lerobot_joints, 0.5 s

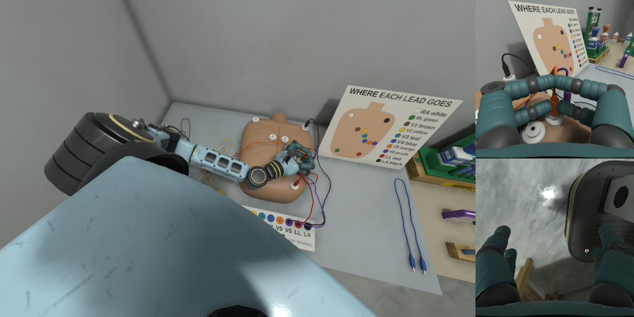R joints -43 7 0 59 -164 19 76, -52 -290 510, -5 0 -100, -5 100 0, 112, tips 19 -66 131, 19 66 131, -19 66 131, -19 -66 131. L joints 21 39 -74 110 117 47 9, 481 35 938, 92 -38 -7, -38 -92 -3, 0, tips 19 5 108, 19 -6 108, -19 -11 108, -19 10 107. Torso joints 758. Base. Head 40 62. Camera 98 41 1440, 36 30 -88, 64 -77 0
{"right_j1.pos": -43.3, "right_j2.pos": 6.8, "right_j3.pos": 0.1, "right_j4.pos": 58.7, "right_j5.pos": -163.7, "right_j6.pos": 18.7, "right_j7.pos": 75.7, "right_grip.pos": 100, "right_thumb_x.pos": 18.6, "right_thumb_y.pos": -66.0, "right_thumb_z.pos": 131.1, "right_index_x.pos": 18.6, "right_index_y.pos": 65.9, "right_index_z.pos": 131.1, "right_middle_x.pos": -18.6, "right_middle_y.pos": 65.8, "right_middle_z.pos": 131.2, "right_ring_x.pos": -18.6, "right_ring_y.pos": -65.9, "right_ring_z.pos": 131.1, "left_j1.pos": 21.0, "left_j2.pos": 39.1, "left_j3.pos": -73.9, "left_j4.pos": 110.3, "left_j5.pos": 116.9, "left_j6.pos": 46.8, "left_j7.pos": 9.0, "left_grip.pos": 0, "left_thumb_x.pos": 18.6, "left_thumb_y.pos": 4.6, "left_thumb_z.pos": 107.7, "left_index_x.pos": 18.6, "left_index_y.pos": -5.7, "left_index_z.pos": 108.0, "left_middle_x.pos": -18.6, "left_middle_y.pos": -10.6, "left_middle_z.pos": 107.6, "left_ring_x.pos": -18.6, "left_ring_y.pos": 10.2, "left_ring_z.pos": 107.0, "t1.pos": 758.3, "forward.pos": 0.0, "left.pos": 0.0, "turn_left.pos": 0.0, "pan.pos": 40.1, "tilt.pos": 62.0}

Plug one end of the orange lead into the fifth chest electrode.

{"right_j1.pos": -43.5, "right_j2.pos": 6.8, "right_j3.pos": 0.1, "right_j4.pos": 59.0, "right_j5.pos": -163.8, "right_j6.pos": 18.8, "right_j7.pos": 75.8, "right_grip.pos": 100, "right_thumb_x.pos": 18.6, "right_thumb_y.pos": -65.8, "right_thumb_z.pos": 131.2, "right_index_x.pos": 18.6, "right_index_y.pos": 65.7, "right_index_z.pos": 131.2, "right_middle_x.pos": -18.6, "right_middle_y.pos": 65.7, "right_middle_z.pos": 131.2, "right_ring_x.pos": -18.6, "right_ring_y.pos": -65.7, "right_ring_z.pos": 131.2, "left_j1.pos": 20.8, "left_j2.pos": 39.5, "left_j3.pos": -73.8, "left_j4.pos": 111.0, "left_j5.pos": 117.3, "left_j6.pos": 46.9, "left_j7.pos": 8.6, "left_grip.pos": 0, "left_thumb_x.pos": 18.6, "left_thumb_y.pos": 11.6, "left_thumb_z.pos": 107.6, "left_index_x.pos": 18.6, "left_index_y.pos": -10.2, "left_index_z.pos": 106.5, "left_middle_x.pos": -18.6, "left_middle_y.pos": -11.6, "left_middle_z.pos": 106.1, "left_ring_x.pos": -18.6, "left_ring_y.pos": 11.8, "left_ring_z.pos": 106.3, "t1.pos": 757.8, "forward.pos": 0.0, "left.pos": 0.0, "turn_left.pos": 0.0, "pan.pos": 40.0, "tilt.pos": 62.0}
